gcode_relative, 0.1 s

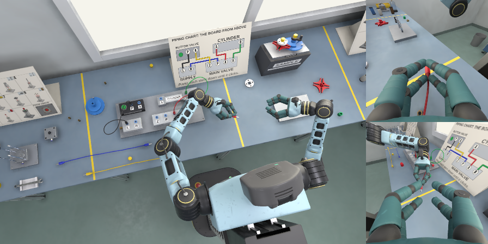R 399 -238 210, 40 79 -46, 89 -45 0, 18, tips 19 -17 131, 19 17 132, -19 17 131, -19 -17 131. L 441 -91 74, -45 -77 -46, -86 50 0, 0, tips 19 4 132, 19 -7 133, -19 -6 132, -19 11 132. Base. Camera 112 247 1302, 27 -7 -96, -22 -97 0

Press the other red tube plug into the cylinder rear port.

T1 G91 G1 X0.0 Y0.0 Z0.0 A0.0 B0.0 C0.0 S18.1
T2 G91 G1 X5.2 Y11.3 Z14.3 A-0.6 B-2.9 C0.5 S0.0
